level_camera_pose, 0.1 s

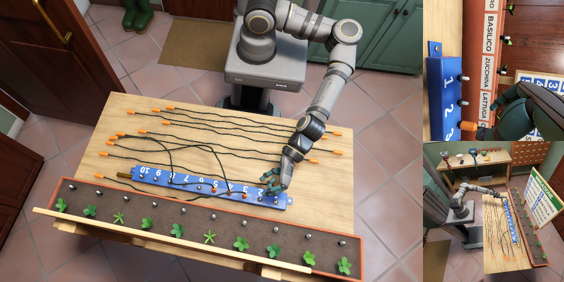R 126 796 211, -74 65 -16, 4 -19 -98, 22, tips 12 16 104, 13 63 105, 6 37 62. Base. Camera 892, -4 91 42, 100 4 0
R531699303426565484504481402022t500500500i500500500m500500500 B500500500

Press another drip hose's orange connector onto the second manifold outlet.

R535695305437576486492475403022t499501500
